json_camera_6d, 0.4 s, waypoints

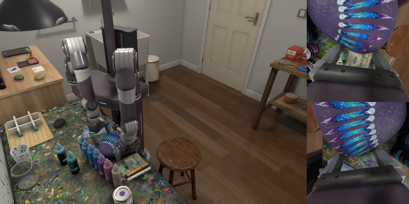R -273 200 1146, 20 86 47, -47 50 -73, 91. L -133 258 1053, -13 70 70, 78 -36 51, 94. Base. Camera 829, 0 -83 -56
{"right": {"position": [-0.273, 0.200, 1.146], "rotation": [0.860, 0.076, -0.505, -0.471, 0.501, -0.726], "gripper": 0.091}, "left": {"position": [-0.133, 0.258, 1.053], "rotation": [-0.609, -0.614, 0.502, 0.781, -0.357, 0.512], "gripper": 0.094}, "base": [0.000, 0.000, 0.000]}

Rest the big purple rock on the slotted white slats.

{"right": {"position": [-0.267, 0.166, 1.117], "rotation": [0.858, 0.054, -0.511, -0.466, 0.500, -0.730], "gripper": 0.090}, "left": {"position": [-0.136, 0.222, 1.034], "rotation": [-0.606, -0.629, 0.487, 0.781, -0.356, 0.513], "gripper": 0.092}, "base": [0.000, 0.000, 0.000]}
